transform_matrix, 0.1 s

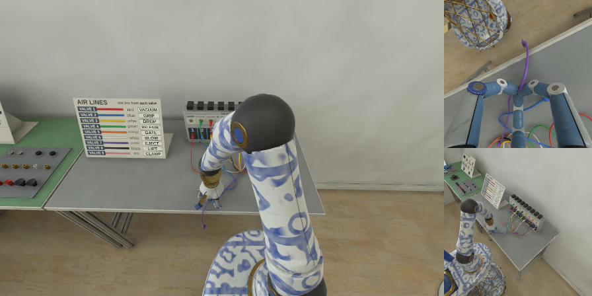R 368 191 877, 0 0 -100, 85 52 1, 0, tips 0 -9 133, 5 5 133, -7 4 134. Base. Head 0 48. Camera 19 151 1594, 67 0 -74, 0 -100 0
matrix: -0.520 0.854 0.005 0.368 0.854 0.520 0.005 0.191 0.002 0.007 -1.000 0.877; gripper: 0.000; thumb: 0.000 -0.009 0.133; index: 0.005 0.005 0.133; middle: -0.007 0.004 0.134
base: 0.000 0.000 0.000
head: 0.000 0.836

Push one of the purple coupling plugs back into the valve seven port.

matrix: -0.520 0.854 0.005 0.368 0.854 0.520 0.005 0.191 0.002 0.007 -1.000 0.878; thumb: 0.000 -0.001 0.127; index: -0.004 -0.002 0.125; middle: 0.004 -0.002 0.125
